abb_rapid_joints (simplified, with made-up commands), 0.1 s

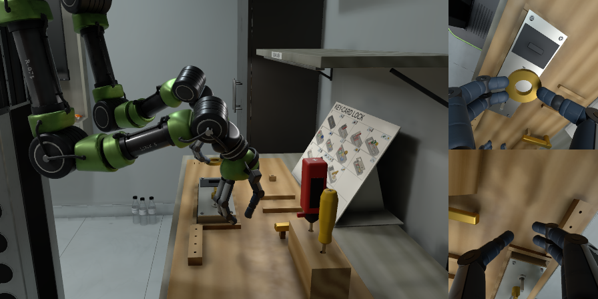R joints 12 1 109 23 -77 144, 516 -272 93, 0 0 -100, -91 -42 0, 28, tips 0 -23 145, 12 22 147, -12 22 146. L joints -39 8 108 -36 -94 -127, 467 -11 138, 0 1 -100, 91 41 1, 37, tips 0 27 129, 12 -27 131, -12 -27 131. Torso joints 719. Base. Camera 439 -1056 465, 5 96 -27, 100 -5 0
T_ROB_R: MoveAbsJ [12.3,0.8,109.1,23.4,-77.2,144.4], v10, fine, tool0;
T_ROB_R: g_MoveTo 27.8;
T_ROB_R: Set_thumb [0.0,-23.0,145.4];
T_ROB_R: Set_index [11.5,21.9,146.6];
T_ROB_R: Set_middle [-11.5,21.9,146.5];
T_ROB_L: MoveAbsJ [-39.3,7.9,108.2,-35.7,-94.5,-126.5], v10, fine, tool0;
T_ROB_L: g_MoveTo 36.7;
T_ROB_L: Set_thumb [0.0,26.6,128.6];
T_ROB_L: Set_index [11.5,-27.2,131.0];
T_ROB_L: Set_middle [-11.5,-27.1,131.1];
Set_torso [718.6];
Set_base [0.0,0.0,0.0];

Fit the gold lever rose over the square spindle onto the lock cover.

T_ROB_R: MoveAbsJ [12.3,0.8,109.1,23.5,-77.2,144.4], v10, fine, tool0;
T_ROB_R: g_MoveTo 28.2;
T_ROB_R: Set_thumb [0.0,-22.9,145.6];
T_ROB_R: Set_index [11.5,22.7,146.7];
T_ROB_R: Set_middle [-11.5,22.3,146.6];
T_ROB_L: MoveAbsJ [-45.9,13.2,99.2,-33.7,-89.2,-127.2], v400, fine, tool0;
T_ROB_L: g_MoveTo 21.7;
T_ROB_L: Set_thumb [0.0,14.9,123.8];
T_ROB_L: Set_index [11.5,-18.1,127.6];
T_ROB_L: Set_middle [-11.5,-17.9,127.8];
Set_base [0.0,0.1,0.0];
